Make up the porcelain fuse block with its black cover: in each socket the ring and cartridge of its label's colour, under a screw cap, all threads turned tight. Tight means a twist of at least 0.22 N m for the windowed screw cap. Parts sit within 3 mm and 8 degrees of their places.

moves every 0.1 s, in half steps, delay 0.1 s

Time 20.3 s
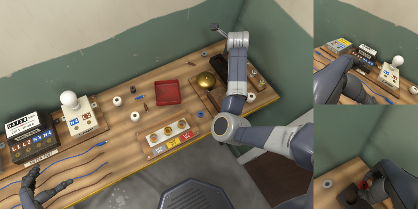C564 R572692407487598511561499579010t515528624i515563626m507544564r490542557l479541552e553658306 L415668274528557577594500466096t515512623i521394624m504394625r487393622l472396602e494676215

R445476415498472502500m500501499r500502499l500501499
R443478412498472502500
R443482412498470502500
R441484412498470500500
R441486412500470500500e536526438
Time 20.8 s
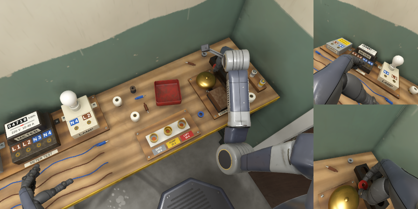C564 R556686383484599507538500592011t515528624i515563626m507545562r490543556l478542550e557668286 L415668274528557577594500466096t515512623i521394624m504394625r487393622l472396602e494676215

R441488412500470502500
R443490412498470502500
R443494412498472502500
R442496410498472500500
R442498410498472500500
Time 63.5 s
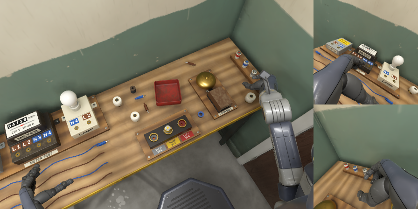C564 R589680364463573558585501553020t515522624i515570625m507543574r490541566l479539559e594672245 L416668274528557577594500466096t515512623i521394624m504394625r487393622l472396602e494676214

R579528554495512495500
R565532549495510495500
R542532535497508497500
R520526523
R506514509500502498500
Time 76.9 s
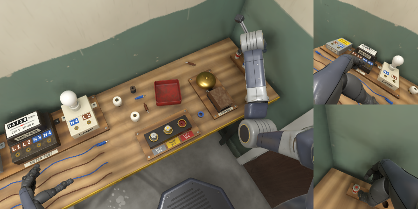C564 R591687407484594531589500545019t515523624i515571625m506544574r490540566l479539559e576667305 L416668274528557577594500466096t515512623i521394624m504394625r487393622l472396602e494676215

R495534505
R492542509
R494540511t500503501i500496500
R496532509t500511500i500488500
R499522506t500511500
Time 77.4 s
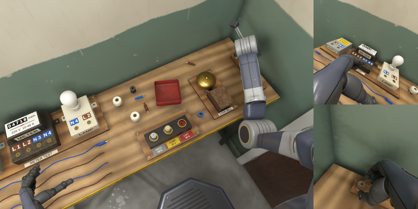C564 R589697410484594530589500545017t515524624i515569626m506544574r490540566l479539559e576667305 L416668274528557577594500466096t515512623i521394624m504394625r487393622l472396602e494676215

R500510502t500504499i500496499
Rt501509498i502491497m500500498r500500498l500501499
R500502498t502516494i503484493m500500497r500500497l501500497
Rt502521493i503481493
Rm500500497r500500497l501500497
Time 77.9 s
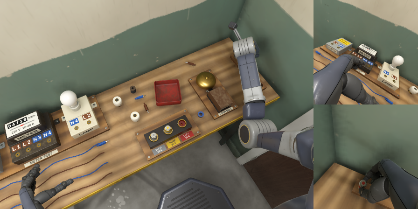C564 R589699411484594531589500545006t515531624i516561625m506544572r490540564l479539558e576667305 L416668274528557577594500466096t515512623i521394624m504394625r487393622l472396602e494676215

Ri503481493m500500497r500500497
R500498498m500500497l500500498
R500490498m500500497r500500497l500500498
R500478498
R500470498m500500497r500501497l500501498
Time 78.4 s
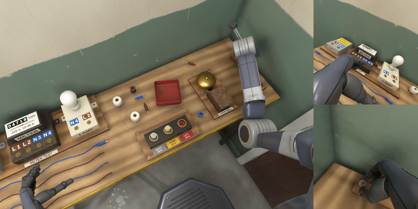C564 R589697410484594530589500545006t515532624i515561625m506544568r491540560l479539554e576667305 L416668274528557577594500466096t515512623i521394624m504394625r487393622l472396602e494676215

R499464496
R487456483500496500500m500500497l500501498
R473450466500490500500m500500497r499501499
R457454444500482500500
R446458429502478500500
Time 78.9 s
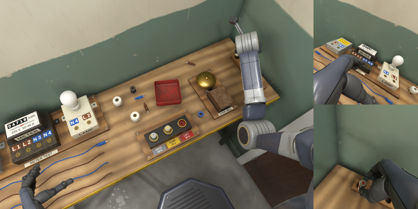C564 R585687405483594530587500549006t515532624i515561625m506544564r490541557l479540552e575668304 L416668274528558577594500466096t515512623i521394624m504394625r487393622l472396602e494676215

R437466421502474500500m500501499r500501499l500501499
R434472418500472502500
R434478418500470502500
R434482418500468502500
R434486416500466502500
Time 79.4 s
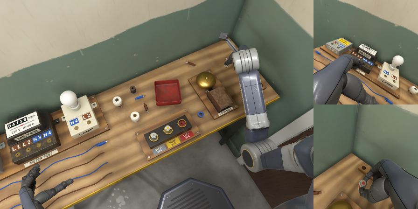C564 R567679384475593526572500570007t515532624i515561625m507545563r490542556l478541551e578673289 L416668274528557577594500466096t515512623i521394624m504394625r487393622l472396602e494676214

R434488416500466502500
R434492416500466502500
R432494418500466502500
R432496418499468504500
R434498418499468504500
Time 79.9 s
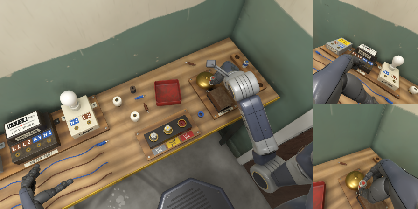C564 R548676361467593517547500588007t515532624i515561625m507545563r490542556l478541551e584676276 L416668274528557577594500466096t515512623i521394624m504394625r487393622l472396602e494676214

R434502418500468502500
R434506418500468502500
R434510418500470502500
R436516419500474502500
R442524428500476502500
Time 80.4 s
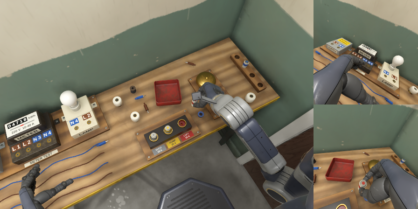C564 R530678338462592507520501598007t515532624i515561625m507545563r490542556l478541551e592676267 L415668274528557577594500466096t515512623i521394624m504394625r487393622l472396602e494676214

R451530441500480502500
R470532461500486502500
R486530479500492502500
R496518491
hold
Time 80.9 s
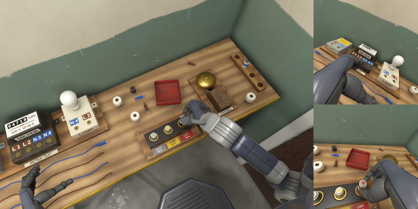C564 R520686326461592501506501600007t515532624i515561625m507545563r490542556l478541551e599675263 L415668274528557577594500466096t515512623i521394624m504394625r487393622l472396602e494676214

hold
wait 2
R506510501500500502500
R508522502498500502500
R506524499
R502516498
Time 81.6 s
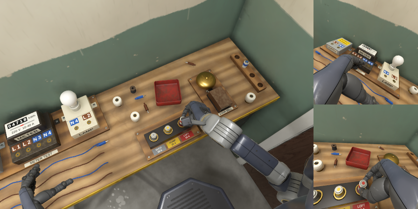C564 R521688327460592500506502600007t515532624i515561625m507545563r490542556l478541551e600675262 L415668274528557577594500466096t515512623i521394624m504394625r487393622l472396602e494676214

R502508498
R502502498
hold
hold
R502506498t504529487i505473488r500501500
R502510498t504532485i506470486
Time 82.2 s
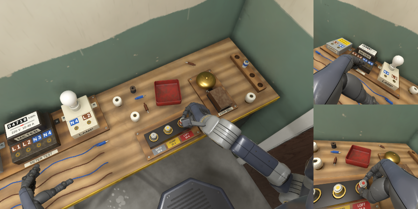C564 R521691327460592500506502600007t515532624i515561625m507545563r490542556l478541551e601674261 L415668274528557577594500466096t515512623i521394624m504394625r487393622l472396602e494676214

R502514498t504533485i506469485
R502516498t504532486
R503518497
R503522497
R501524496
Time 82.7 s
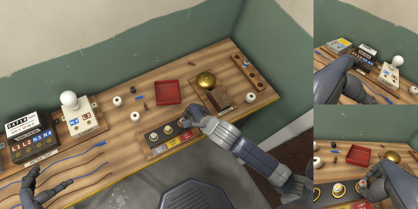C564 R521692327459591501506502600005t516533623i516562625m507545563r490543556l478541551e602674260 L416668274528557577594500466096t515512623i521394624m504394625r487393622l472396602e494676214

R503522497
R503522497
R502520498
R502510498
R502500498
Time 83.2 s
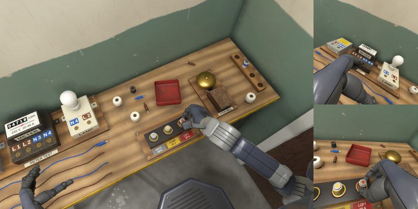C564 R521693327459591501506501600005t517533624i516562625m507545563r490543556l478541551e603674259 L416668274528557577594500466096t515512623i521394624m504394625r487393622l472396602e494676214

R500500500
hold
hold
R502500498t502524490i504475489
Rt500509498i501491498
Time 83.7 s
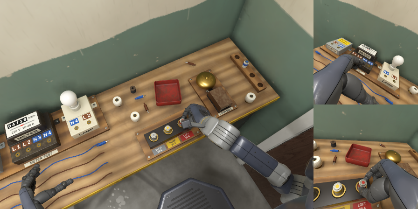C564 R521693327460592500506502600005t516533624i516562625m507545563r490543556l478541551e602674260 L415668274528557577594500466096t515512623i521394624m504394625r487393622l472396602e494676214

R500498500t500499500i499501500
R502494498t500498500i497502500
R504484499t501497500i499503500
R506470499t501496500i500503500
R511456498t500493500i500506499m500498503r500499502l500499503
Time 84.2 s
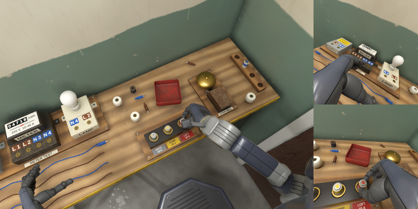C564 R521691327460592500506502600010t516530624i516565626m507545563r490543556l478541551e602674260 L415668274528557577594500466096t515512623i521394624m504394625r487393622l472396602e494676214

R513450499i500504500m500499506r500498506
R511456498t499496500r500499504l501498506
R509468498m500500506r500499503l500499503
R505484497m500500506r500498504
R502494498i499500500m500500502l500500502
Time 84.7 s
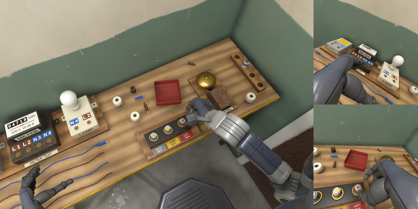C564 R523680327460592500506502600018t516524624i516570626m507544569r490541561l478539556e599675263 L415668274528557577594500466096t515512623i521394624m504394625r487393622l472396602e494676214

Rm500500502
Rm500500502r500500502
Ri500501500l501500501
Rt499496501i501506501m499500505l501500501
Rt499486503i500517502m499505523
Rt499474501i506527500m497528544r500501500l500500501
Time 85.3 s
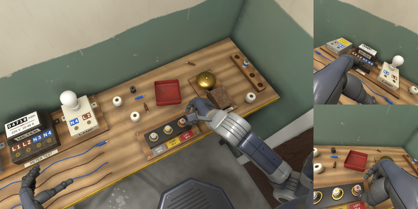C564 R523680327460592500506502600020t515523624i515572626m506543575r490539566l479539558e598675263 L415668274528557577594500466096t515512623i521394624m504394625r487393622l472396602e494676214

Rt500471498i506527498m498551545
Rt501478497i506519497m498553528
Ri504509498m503534508
Rt500495499m503519500
hold
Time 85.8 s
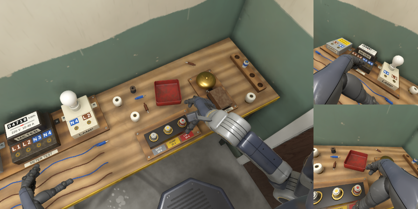C564 R523680327460592500506502600096t515489623i522605625m504598626r490540566l479539559e598675263 L415668274528557577594500466096t515512623i521394624m504394625r487393622l472396602e494676214

R502496498t500503501i501496501m501495500
R504480499t500512501i500488501m500488500
R510460502t500511501i500487501
R534450513501498496500t500513500i500489500m500489500
R562450525500494492500t500511500i500490500m500488500
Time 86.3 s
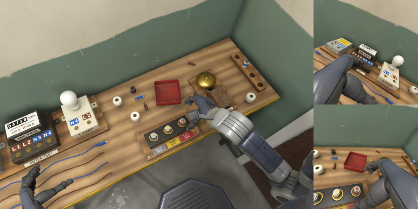C564 R524676327460592500506502600082t515498625i523594626m506595625r490540566l479539559e596676265 L415668274528557577594500466096t515512623i521394624m504394625r487393622l472396602e494676214

R585466534501492488500t500512500i500490500m500488500
R598484539501490486500t500502500i500501500m500500499
R602496540501490484500t500510500i500498500m500497499r500500499
R602504540502490482500t500502500i500497500m500497500r500500501
R600512540502488482500t500504500i500497500
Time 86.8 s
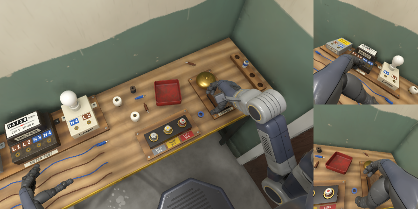C564 R546668336470596498499502600061t515509625i523587626m506585625r490540565l479539559e591676266 L416668274528557577594500466096t515512623i521394624m504394625r487393622l472396602e494676214

R600518540502488480500t500501500i500496500
R598524539502488480500t500506500m500497500r499500500
R598530539504488482500t501520497i500491499m500491498r500500497l500500498
R596536537504490482500t500503500i500498500m500498500r500500499l500500501
R593542534504490482500t500495500m500502500l500500501
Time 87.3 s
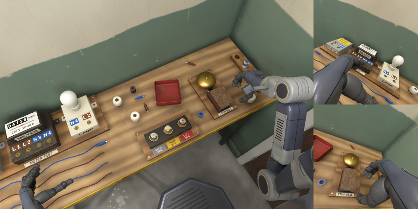C564 R573674348487599498488501599044t515519624i523579626m506577625r490540566l479539559e587676268 L415668274528557577594500466096t515512623i521394624m504394625r487393622l472396602e494676214

R579548531503492484500r500500502
R564552526504494489500r500500501
R540548515504494493500
R520538504
R506520499501500496500
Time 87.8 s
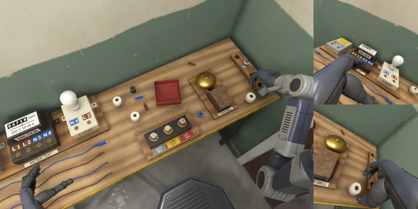C564 R593687356498600500481500598049t515515624i523579626m506579625r490540566l478539560e587676268 L416668274528557577594500466096t515512623i521394624m504394625r487393622l472396602e494676214

hold
hold
hold
R500518500
R500536500500498500500
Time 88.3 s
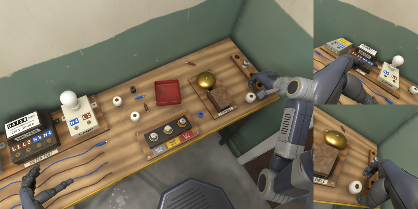C564 R594690356500600500481500598049t515515624i523579626m506579625r490540566l478539560e587676266 L416668274528557577594500466096t515512623i521394624m504394625r487393622l472396602e494676214

R500544500
R500542500t500505500i500495499m500496500
R500534498t500513500i500487499m500489500
R500524498500498502500m500489500
R500512498t500501500i501500500m500499500
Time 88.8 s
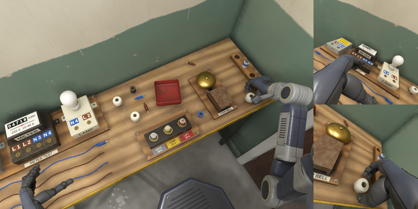C564 R593699357500600500480500598045t515517624i523576625m506577625r490540566l478539560e588676261 L416668274528557577594500466096t515512623i521394624m504394625r487393622l472396602e494676214

R502506498500502500500t501507498i500499499m500499499r500500499l501500499
Rt502517496i499495499m500495498r500500497l501500497
Rt501518495i499492498m500492497
R502498498r500500497
Rt501517496i499490498m500490497r500500497l500500498
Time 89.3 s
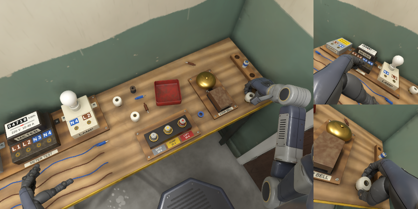C564 R593702357500600500480500598031t515525624i524571625m506571625r490540564l479539557e588675260 L416668274528557577594500466096t515512623i521394624m504394625r487393622l472396602e494676214

R502496498t501513497i499492498m500492498l500500498
R500484498r500500497l500500498
R495468497500498500500i499492499r500500497l501501498
R478452489500490500500i499493499l501501498
R457442481502482500500r500501497l500501498
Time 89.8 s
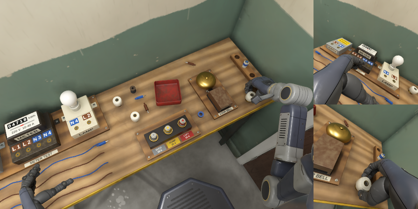C564 R593699356500600500480500598031t515525624i524570625m506571625r490540560l479540555e588676261 L416668274528557577594500466096t515512623i521394624m504394625r487393622l472396602e494676214

R436442472500474500500
R421444467500466500500t501515496i499492498l500501498
R416450464500464500500t501517496i498491498m500491498r499501499l500501498
R414458463500462502500t502520494i498490497m500490497
R416466464500462502500t502521494i498489497r499502499
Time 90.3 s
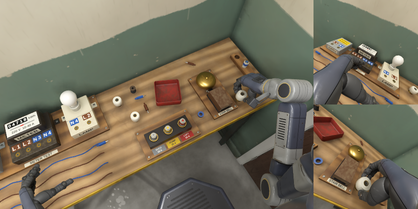C564 R575684349500600501455500590030t515525624i524570625m506571625r490541557l479541551e589676264 L416668274528557577594500466096t515512623i521394624m504394625r487393622l472396602e494676214

R416470464500462502500
R415472466500462502500t502517496i499491498m500491497
R416476464500462500500t501514497i499493499m500493498
R414480463500464500500t501515497
R412484463500464502500t501514497
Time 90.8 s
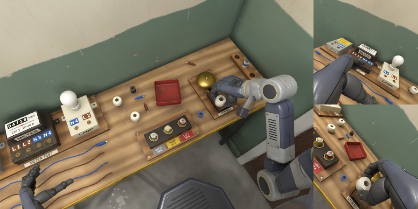C564 R552676339500600501427499568030t515525624i524570625m506570625r490543556l478542551e588676269 L416668274528557577594500466096t515512623i521394624m504394625r487393622l472396602e494676214

R408490462500462502500
R406496462500464502500
R414508463500468502500
R427522468500474502500t502517496i499491498m500492498
R454528478500482500500t502519495i499490497m500491497
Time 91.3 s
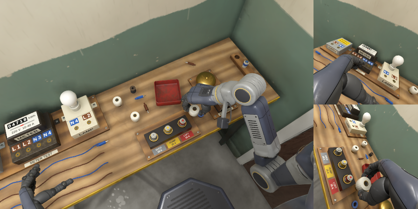C564 R527675329499600500408499540031t515525624i524570625m506571625r490543556l478542551e584676276 L415668274528557577594500466096t515512623i521394624m504394625r487393622l472396602e494676214

R480528490500484500500t502521494i499489497m500490497
R495518497500458502500t502517495i499491498m500491497
R502506500500426502500t501514497i499493499m500493498
R503500503500410500500t501515496i498493498
R503498503500412500500t502517495i498491497m500491497
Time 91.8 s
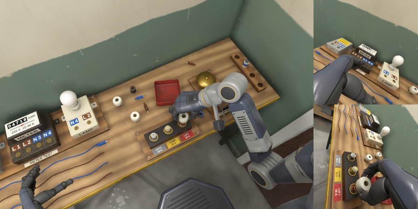C564 R520680326500600500400500504030t515525624i524569625m506570625r490543556l478542551e582676280 L416668274528557577594500466096t515512623i521394624m504394625r487393622l472396602e494676214

R502498500500426502500t502520494i498490497
R502498498500444502500t502521494i499489497m500490496
R500496498500452500500e497486544
R500496498502452500500t502517495i499491498m500492497e522482562
R502500500500446500500t502515496i498493498m500493498e538472580
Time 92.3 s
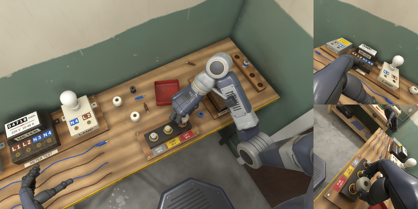C564 R520680327499600499416499446030t515525624i524569625m506570625r490543556l478542551e576671295 L415668274528557577594500466096t515512623i521394624m504394625r487393622l472396602e494676215

R502502500500438500500t502517495i498491498m500492497e538460590
R502500500500430500500t502521494i498490498m499490497e531448595
R500500498500418500500e520430600
R502500498500426500500e508430588
R504500499498460500500i499489497
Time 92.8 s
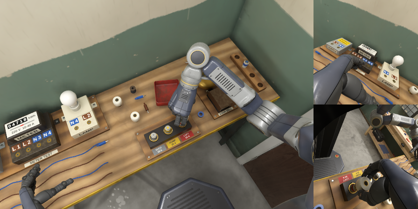C564 R519680327500600500468500405030t515525624i524569625m505570625r490543556l478542551e584659319 L416668274528557577594500466096t515512623i521394624m504394625r487393622l472396602e494676215

hold
R501498496t501519495i499490497m501491497
Rt501514497i498493498m501494498
hold
hold
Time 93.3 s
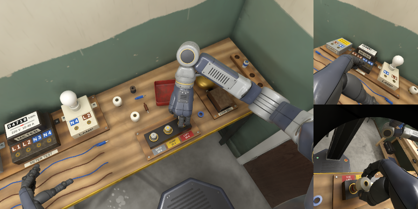C564 R520680327500600499485499401030t515525624i524569625m506570625r490543556l478542551e584654324 L416668274528557577594500466096t515512623i521394624m504394625r487393622l472396602e494676214

R500506498504500501500e505496503
R500516498506500499500e509494504
R500522498e509496504
R500524498e507498504
R502524498e508498502
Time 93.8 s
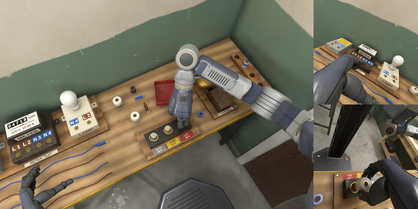C564 R519683327500600502485502401031t515524624i523569625m506570625r490543556l478542551e585654325 L415668274528557577594500466096t515512623i521394624m504394625r487393622l472396602e494676215

R502524498t502516496m500493498e508498502
R502520498e507496504
R502516498502502500500e509496506
R500510498502532500500t501516496e533500499
R500504498500572502500e557522473
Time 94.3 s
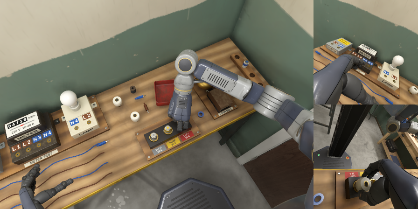C564 R520690327501600502484502401031t515524624i524570625m506570625r490543556l478542551e588653326 L415668274528557577594500466096t515512623i521394624m504394625r487393622l472396602e494676215

R502502498500594502500t501519495i499491498m500492498
R500502498500598502500t501521494i499490498m500491497
R498502498500600500500t502521494
R498502498500600500500e515560393
R500502498500600500500t503521494
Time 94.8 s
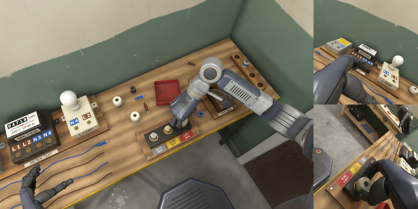C564 R520690327501600501419502442030t514525624i524569625m506570625r490543556l478542551e601664311 L416668274528557577594500466096t515512623i521394624m504394625r487393622l472396602e494676214

R500502498500600500500
R498502498500600500500
R498500500502600500500
R500500500502600500500
R500500500500600500500
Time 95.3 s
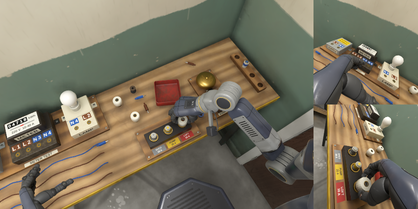C564 R519690327502600500404502530030t514524624i524568625m506570624r490543556l478542551e596675279 L416668274528557577594500466096t515512623i521394624m504394625r487393622l472396602e494676214

R500500498500596500500
R500502498500590500500
R500502498500588500500
R500502498500588500500t505521494
R500500500502580500500
